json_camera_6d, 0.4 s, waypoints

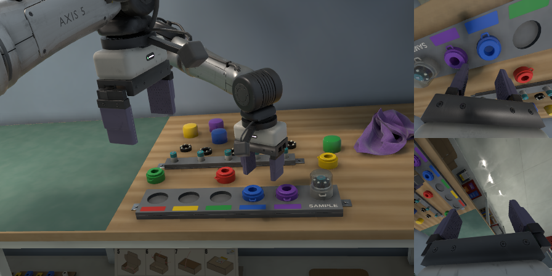R -87 -26 595, 11 91 41, -40 41 -82, 94. L 116 64 905, 12 91 41, -80 -15 58, 54. Base. Camera 500, -11 -91 -41
{"right": {"position": [-0.087, -0.026, 0.595], "rotation": [0.908, 0.075, -0.412, -0.404, 0.415, -0.815], "gripper": 0.094}, "left": {"position": [0.116, 0.064, 0.905], "rotation": [-0.585, 0.393, -0.709, -0.802, -0.155, 0.576], "gripper": 0.054}, "base": [0.000, 0.000, 0.000]}

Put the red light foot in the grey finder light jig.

{"right": {"position": [-0.086, -0.026, 0.595], "rotation": [0.908, 0.074, -0.413, -0.404, 0.414, -0.815], "gripper": 0.094}, "left": {"position": [0.043, 0.050, 0.978], "rotation": [-0.830, 0.311, -0.463, -0.546, -0.282, 0.789], "gripper": 0.054}, "base": [0.000, 0.000, 0.000]}
